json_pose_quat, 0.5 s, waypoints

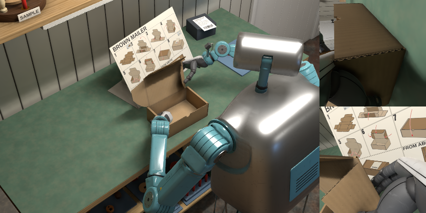R 562 -83 906, -26 88 -39, 93 13 -33, 40, tips 15 18 124, 21 73 126, 5 73 125. L 517 104 810, 76 4 -64, -7 100 -2, 4, tips 9 -36 123, 19 -54 124, 4 -56 124. Base. Camera -526 964 2197, 55 -47 -69, -65 -76 -1
{"right": {"position": [0.562, -0.083, 0.906], "rotation": [0.496, -0.614, -0.564, -0.244], "gripper": 0.040, "thumb": [0.015, 0.018, 0.124], "index": [0.021, 0.073, 0.126], "middle": [0.005, 0.073, 0.125]}, "left": {"position": [0.517, 0.104, 0.810], "rotation": [0.422, -0.037, 0.906, 0.004], "gripper": 0.004, "thumb": [0.009, -0.036, 0.123], "index": [0.019, -0.054, 0.124], "middle": [0.004, -0.056, 0.124]}, "base": [0.000, 0.000, 0.000]}

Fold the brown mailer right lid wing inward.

{"right": {"position": [0.558, -0.143, 0.911], "rotation": [0.496, -0.614, -0.564, -0.243], "gripper": 0.039, "thumb": [0.015, 0.018, 0.125], "index": [0.021, 0.072, 0.126]}, "left": {"position": [0.516, 0.105, 0.796], "rotation": [0.421, -0.034, 0.907, 0.010], "gripper": 0.000, "thumb": [0.018, -0.062, 0.112], "index": [0.020, -0.039, 0.117], "middle": [0.005, -0.048, 0.121]}}
